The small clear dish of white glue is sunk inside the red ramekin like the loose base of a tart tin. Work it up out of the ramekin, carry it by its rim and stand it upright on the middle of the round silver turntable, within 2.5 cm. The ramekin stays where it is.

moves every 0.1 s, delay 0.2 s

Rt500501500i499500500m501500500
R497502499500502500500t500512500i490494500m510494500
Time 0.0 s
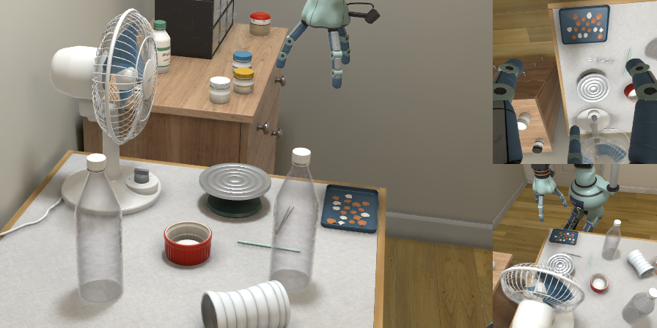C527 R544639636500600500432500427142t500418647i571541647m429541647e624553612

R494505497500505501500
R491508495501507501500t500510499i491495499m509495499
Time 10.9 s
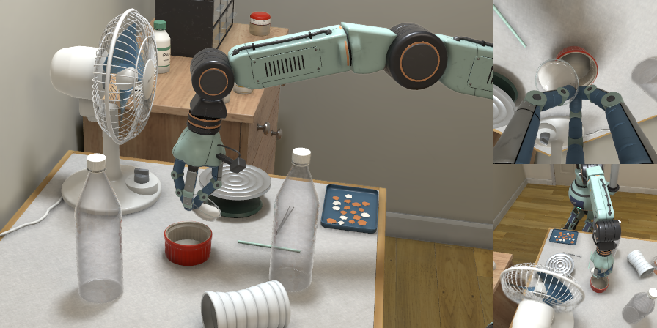C527 R491684578499600504412501452000t500492646i505505646m494505644e577614585

R529501525510473485500
R521500528507473490500
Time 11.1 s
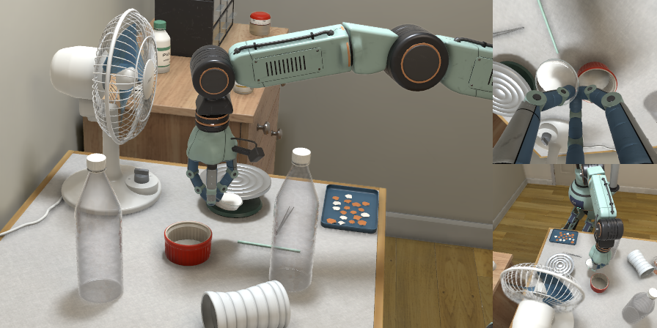C527 R500684583513598514426519436000t500492646i505505646m494505644e577612585

R514500532506472495500
R508500533504473497500
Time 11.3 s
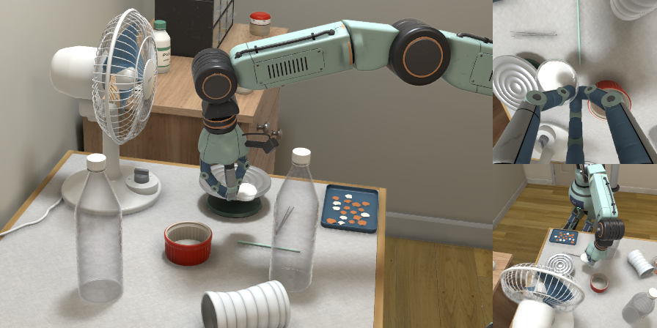C527 R504684589516596522442527423000t500492646i505505646m494505644e579607586

R503500531503476498500
R499502531502478500500
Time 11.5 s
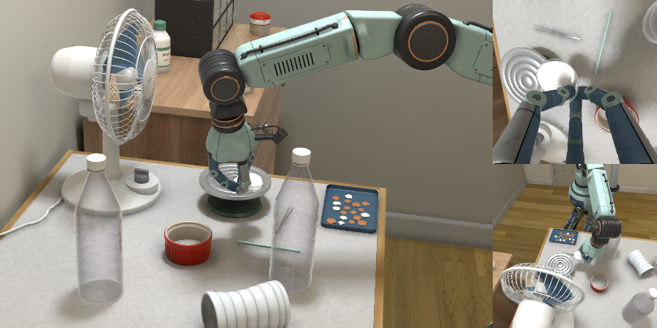C527 R506684597513595528460531414000t500492646i505505646m494505644e581600589

R497505529501481500500
R497508527500483500500
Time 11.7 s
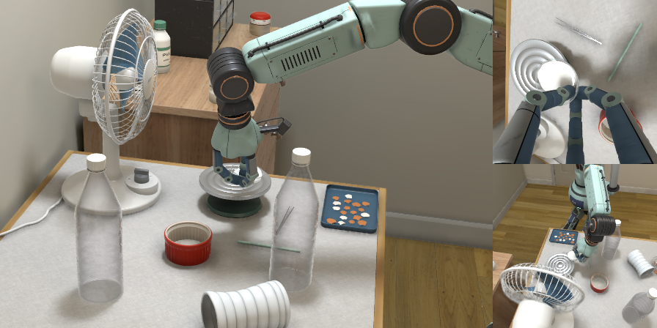C527 R506685604508595531475532409000t500492646i505505646m494505644e582596592

R498509523500486500500
R498507518501490500500
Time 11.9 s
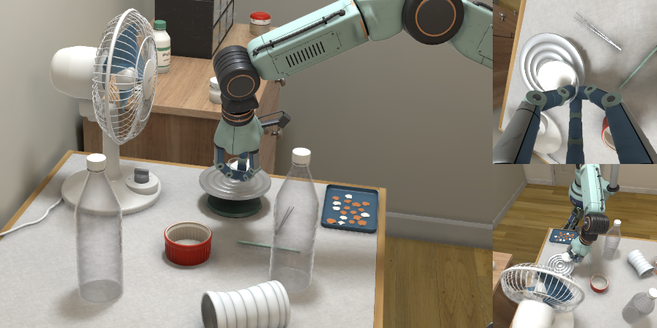C527 R506686610504595532488532406000t500492646i505505646m494505644e583595595

R498504511501494500500
R498502505500497500500
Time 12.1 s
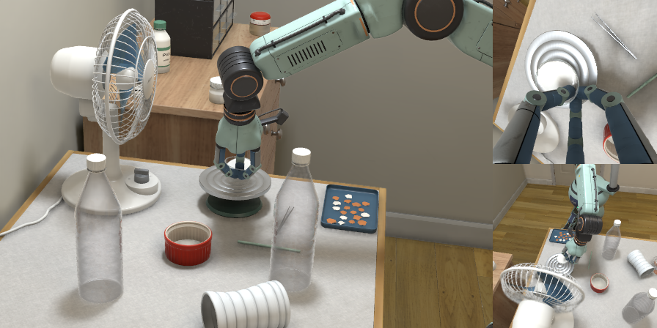C527 R505688613502595532494532406000t500492646i505505646m494505644e583594597

hold
hold
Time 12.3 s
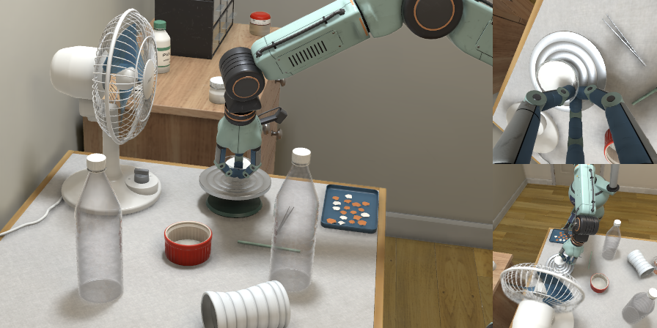C527 R505688615501594533497533406000t500492646i505505646m494505644e583595598

hold
hold
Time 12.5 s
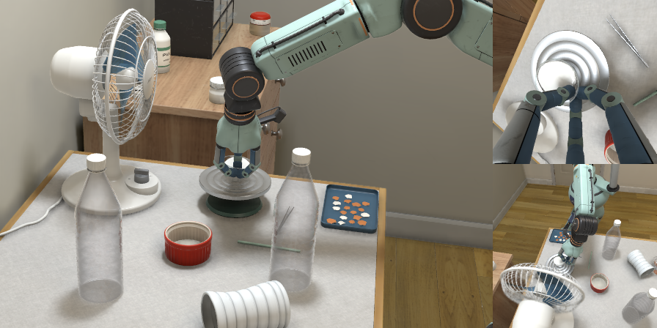C527 R505688615501595533498533405000t500492646i505505646m494505644e583595598

R500500500
hold
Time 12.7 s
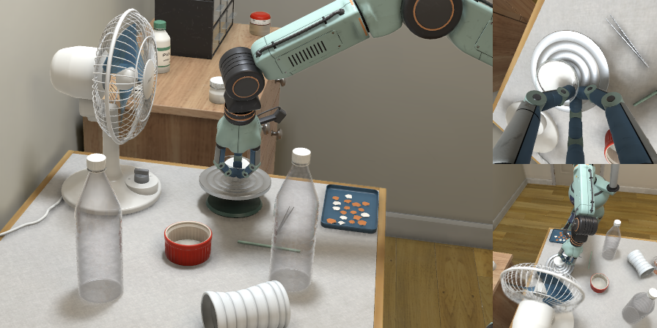C527 R505688615501595533498533405000t500492646i505505646m494505644e583595598

hold
R500505500
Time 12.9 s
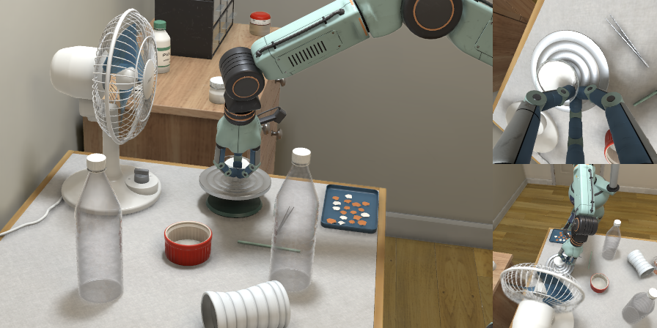C527 R505688615501595533498533405000t500492646i505505646m494505644e583595598

R500510500
R500511500
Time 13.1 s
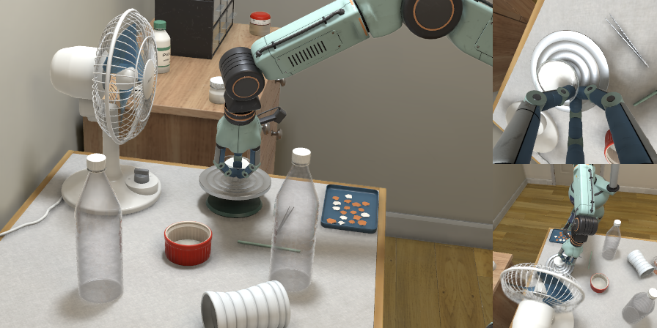C527 R505689615501595533498533405000t500492646i505505646m494505644e583595598

R500510500
R500508500
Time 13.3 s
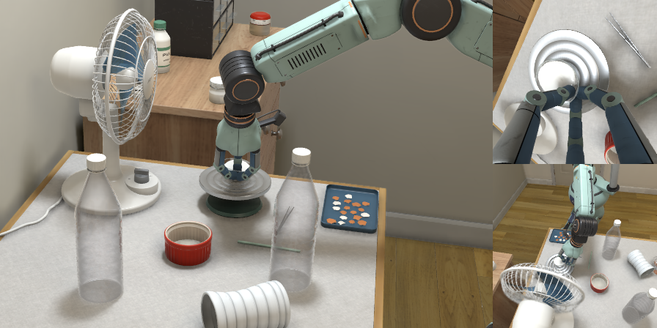C527 R505691615501595533498533405000t500492646i505505646m494505644e583596598

R500505500
R500503500
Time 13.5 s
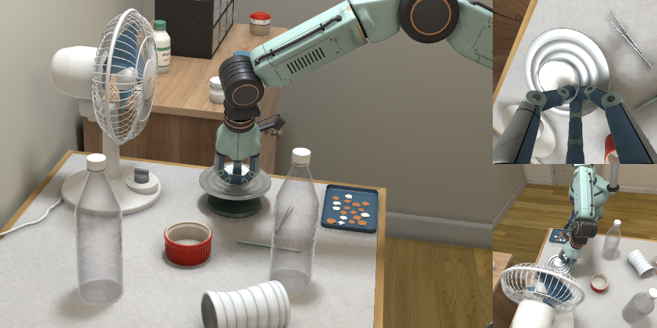C527 R505694615501595533498533405000t500492646i505505646m494505644e582597598

R500502500
R500502500
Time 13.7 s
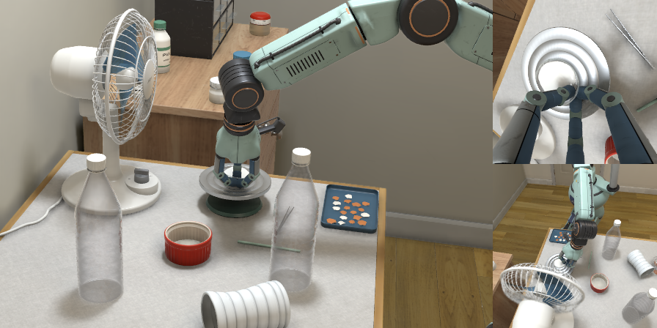C527 R505694615501595533498533406000t500492646i505505646m494505644e582598598

hold
hold
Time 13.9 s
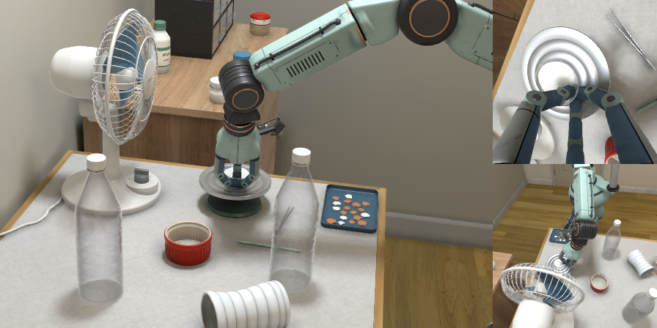C527 R505694615501595533498533406000t500492646i505505645m494505644e582598598

R500501500
R500500500t500513492i484488487m514491490
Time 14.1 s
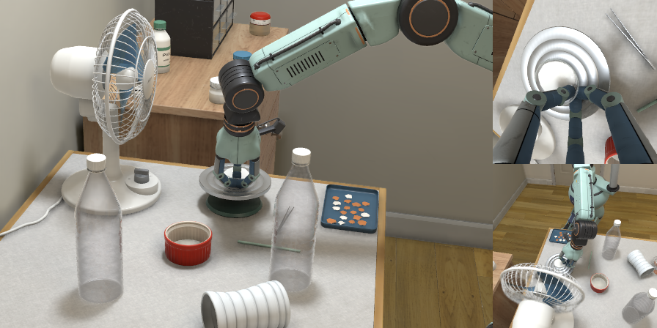C527 R505694615501595533498533406000t500492646i505505645m494505644e582598598

R500499500t500499497i499497496m500499498
R500496499t500488500i512505500m489505502
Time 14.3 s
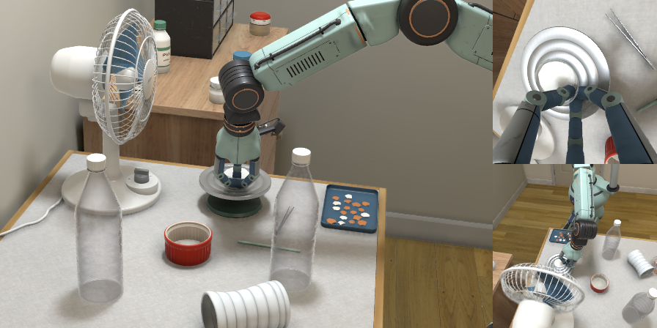C527 R505694615501595533498533406000t500492646i505505645m494505644e582598598

R500490498t500487501i513506501m487507503
R501484498t500487502
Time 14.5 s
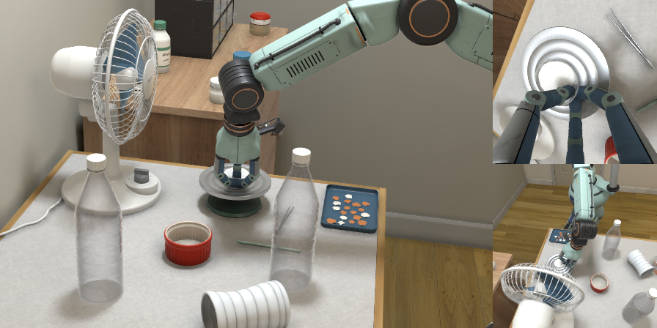C527 R505694615501595533498533406002t500489645i507505645m494505643e582597598

R506477498t500495501m494503502
R512472497t500499500
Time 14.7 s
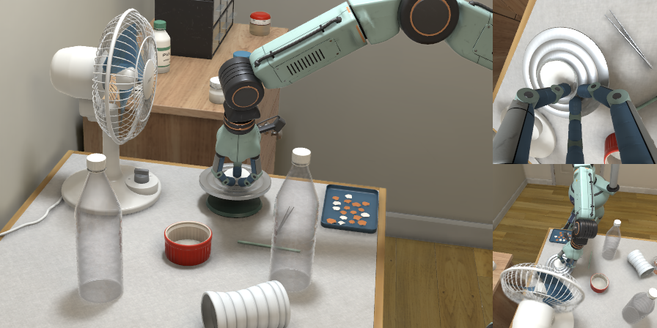C527 R505691615501595533498533405021t500480646i515509645m485509646e583595597

R519473497
R523477496t500501500
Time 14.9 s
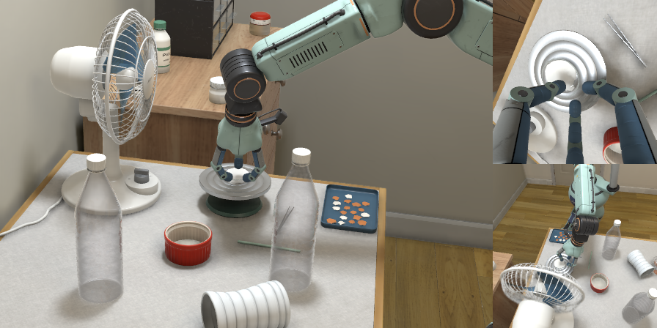C527 R507684614501595533498533406028t500477647i519511646m482511647e586589597

R521483496
R517489497
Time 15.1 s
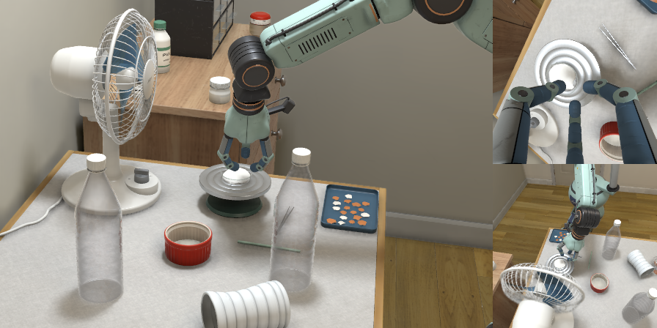C527 R511680613501595533498533406028t500477647i519511646m481511647e590582597

R510496499
hold
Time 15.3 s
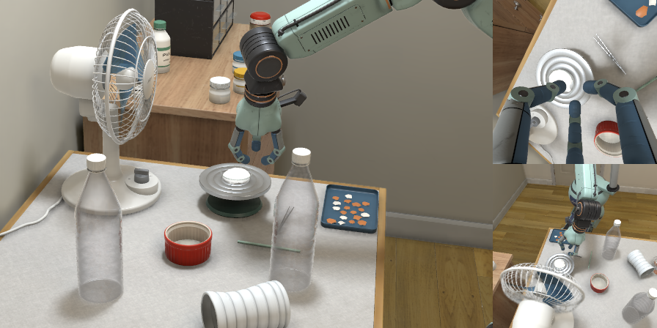C527 R516676612501594533498533406028t500478647i519511646m481511647e593578597

hold
hold
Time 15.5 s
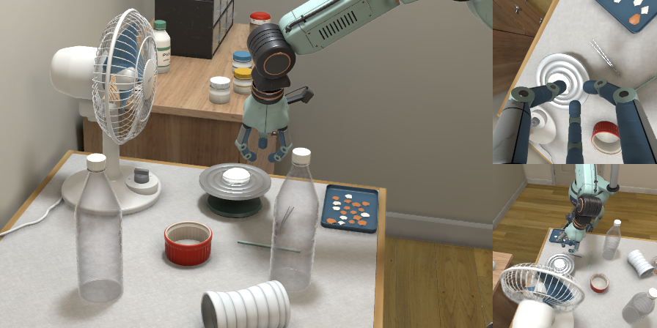C527 R517676612501594533498533406028t500478647i519511646m481511647e594577597

hold
hold
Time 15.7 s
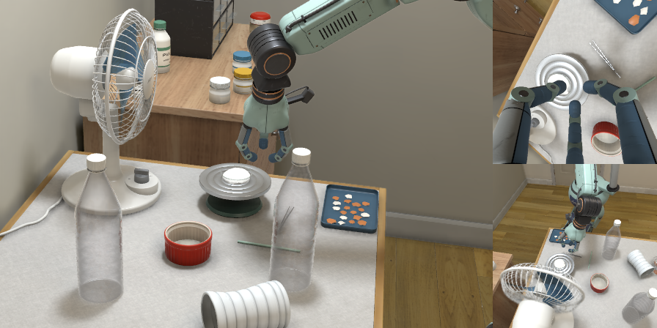C527 R517676612501595533498533406028t500478647i519511646m481511647e593577597

hold
hold
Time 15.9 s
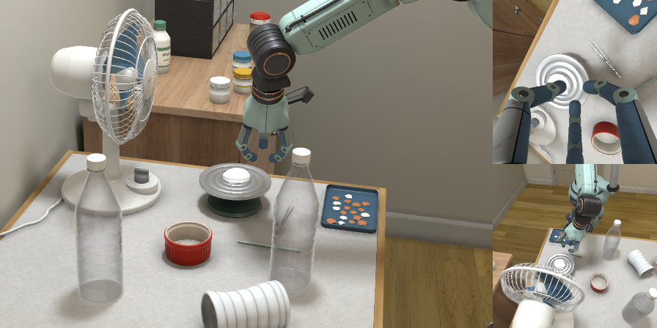C527 R517676612501595533498533405028t500478647i519511646m481511647e593578597

hold
hold
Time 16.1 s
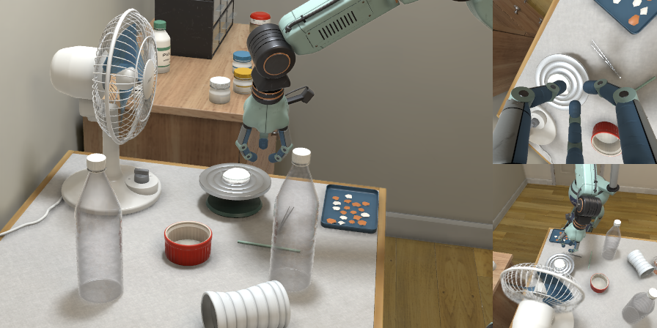C527 R517676612501595533498533405028t500478647i519511646m481511647e593578597

hold
hold
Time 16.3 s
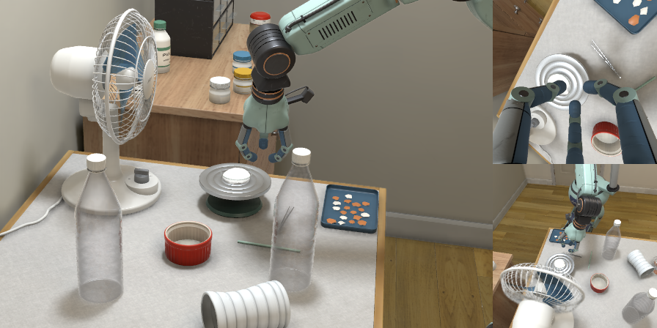C527 R517676612501595533498533405028t500478647i519511646m481511647e593578597

hold
hold
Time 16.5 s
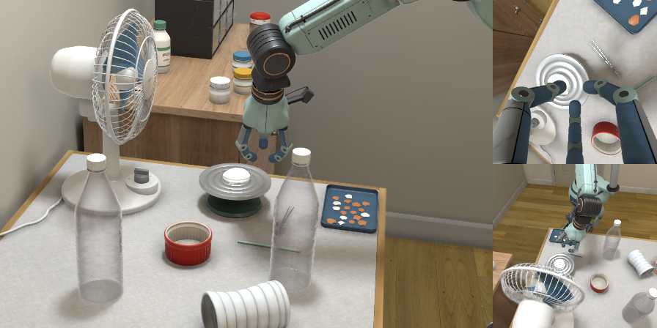C527 R517676612501595533498533405028t500478647i519511646m481511647e593578597

hold
hold
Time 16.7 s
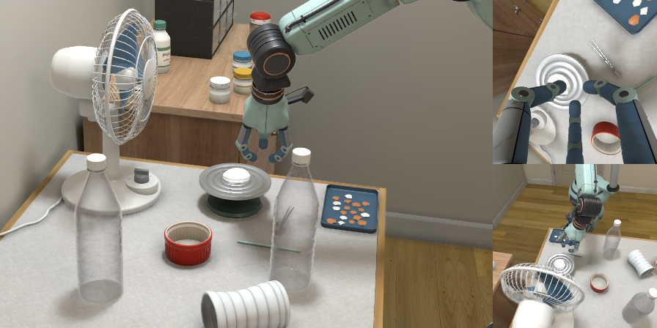C527 R517676612501595533498533405028t500478647i519511646m481511647e593578597

hold
hold
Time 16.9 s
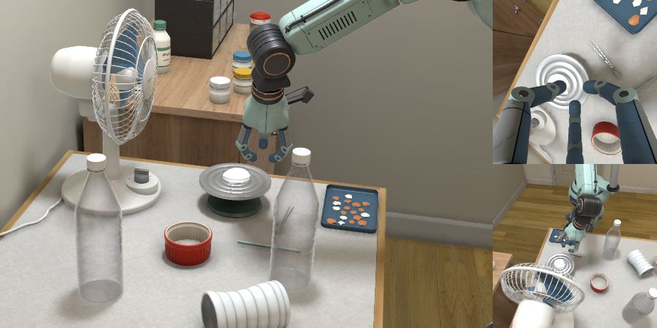C527 R517676612501595533498533405028t500478647i519511646m481511647e593578597

done
